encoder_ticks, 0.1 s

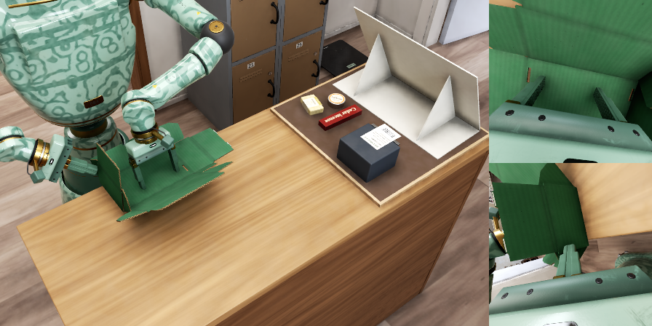R joints 7 40 -21 129 81 -67 65, 390 -112 57, 37 74 -56, 3 -61 -79, 0. L joints 85 18 -101 99 89 -92 117, 474 35 17, 27 1 -96, 4 -100 0, 93. Torso joints 348. Base. Camera 1378 -309 1052, -57 39 -72, 57 82 0
2129,2503,1812,3521,2966,1283,2788,0,3018,2248,903,3171,3057,999,3377,93,348,0,0,2048

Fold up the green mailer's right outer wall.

2159,2492,1789,3512,2975,1267,2802,0,3004,2250,900,3166,3043,1013,3363,93,348,0,0,2048
